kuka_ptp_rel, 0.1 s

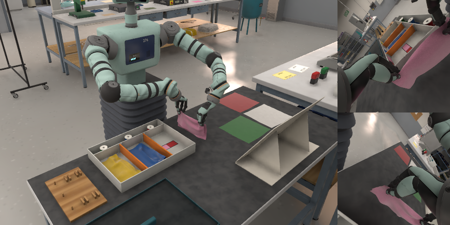R joints 67 33 -79 106 85 -54 9, 348 57 112, 1 0 -100, -2 100 0, 0, tips 13 30 105, 16 41 105, 4 41 105. L joints 59 35 -57 77 112 -72 -29, 503 57 112, 0 0 -100, -2 100 0, 0, tips 14 -37 104, 21 -45 106, 3 -44 104. Torso joints 316. Base. Camera 1305 -835 856, -66 56 -50, 65 76 0

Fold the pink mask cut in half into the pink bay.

R: PTP_REL {A1 -0.02, A2 0.84, A3 0.11, A4 1.14, A5 -0.46, A6 -0.17, A7 1.05}
L: PTP_REL {A1 0.50, A2 -0.60, A3 -0.17, A4 -0.12, A5 0.18, A6 -0.40, A7 0.17}
